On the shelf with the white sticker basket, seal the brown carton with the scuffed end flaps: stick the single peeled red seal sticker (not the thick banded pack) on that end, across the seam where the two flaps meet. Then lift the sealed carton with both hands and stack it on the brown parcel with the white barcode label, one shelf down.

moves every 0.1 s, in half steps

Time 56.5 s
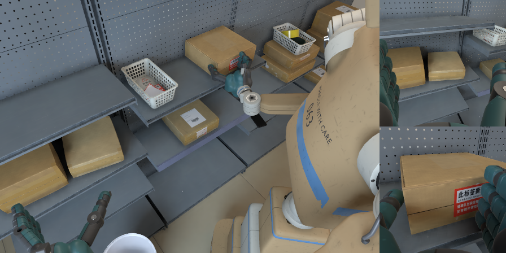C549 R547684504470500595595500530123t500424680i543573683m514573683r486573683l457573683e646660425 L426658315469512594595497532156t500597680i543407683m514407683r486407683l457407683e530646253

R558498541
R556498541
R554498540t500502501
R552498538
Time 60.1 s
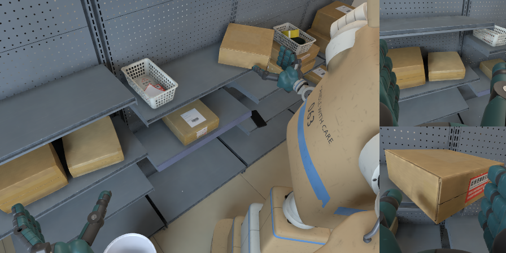C549 R600687512448500585584486552135t500418681i543579684m514579684r486579684l457579684e681622434 L426658315469512594595497532156t500597680i543407683m514407683r486407683l457407683e530646253

R507510465532502446500t500499500i500501500m500501500r500501500l500501500
R504506476540504432500
R503502486546506423500t500501500i500498500m500498500r500498500l500498500
R499500496547504419500i500500499m500500499r500500499l500500499
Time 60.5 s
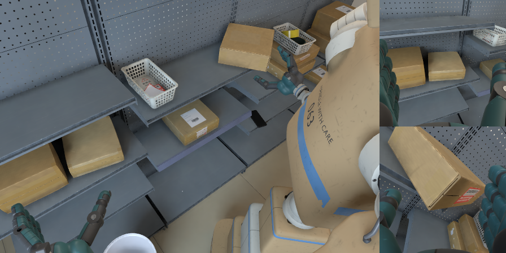C549 R601688508450499587568438539136t500418681i543579684m514579684r486579684l457579684e681626427 L426658315469512594595497532156t500597680i543407683m514407683r486407683l457407683e530646253

R500498500547504419500t500507501i500498500m500498500r500498500l500498500
R499498506546506425500t500503500i500497500m500497500r500497500l500497500
R495498511541506434500t500503499i500495500m500495500r500495500l500495500
R491498518531504448500t500502499i500495500m500495500r500495500l500495500
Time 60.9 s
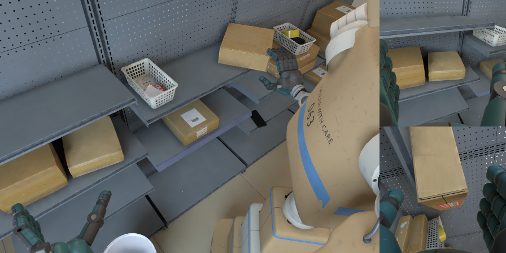C549 R600688510453497588517402505127t500422681i543575684m514575684r486575684l457575684e680628427 L426658315469512594595497532156t500597680i543407683m514407683r486407683l457407683e530646253

R488496522522502462500t500503499i500495500m500495500r500495500l500495500
R490496522512502478500t500504500i500495500m500495500r500495500l500495500
R490496522504502491500t500505500i500495500m500495500r500495500l500495500
R491496518503500497500t500505500i500495500m500495500r500495500l500495500
